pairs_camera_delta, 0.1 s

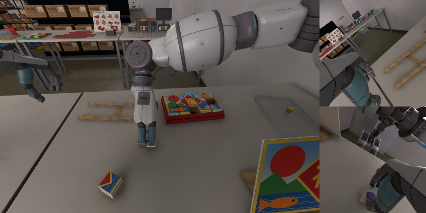R -35 97 463, 0 77 63, -3 63 -77, 40, tips 22 28 153, 30 87 155, 6 88 155. L -422 -56 506, 0 77 63, -16 63 -76, 52, tips 21 -21 153, 30 -94 155, 5 -94 155. Base. Camera 431, 0 -77 -63

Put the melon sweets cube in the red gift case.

R: position x=+10 y=-36 z=-19 rotation rx=+0.5 ry=+5.0 rz=+4.1 grip=-15 thumb thumb_x=+1 thumb_y=+11 thumb_z=-2 index index_x=-1 index_y=-8 index_z=-2 middle middle_x=+0 middle_y=-4 middle_z=-1 | L: position x=+0 y=+0 z=-1 grip=+1 thumb thumb_x=+0 thumb_y=+0 thumb_z=+0 index index_x=+0 index_y=+0 index_z=+0 middle middle_x=+0 middle_y=+0 middle_z=+0 | base forward=+0 left=+0 turn_left=+0.0
